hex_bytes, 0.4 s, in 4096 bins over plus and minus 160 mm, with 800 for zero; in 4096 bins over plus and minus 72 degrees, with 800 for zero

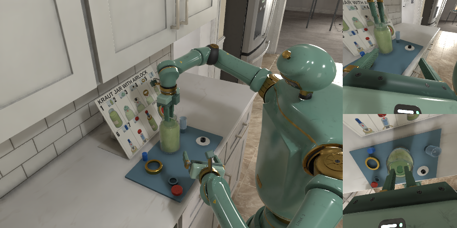R -22 634 944, 0 100 0, 49 0 87, 25. L 97 682 742, -11 22 97, 97 24 6, 110. Base. Camera 1730, -1 55 84, 100 2 0

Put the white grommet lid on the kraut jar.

63B8F45F2800800800C5B73B8899C591C8CA6DE000800800800
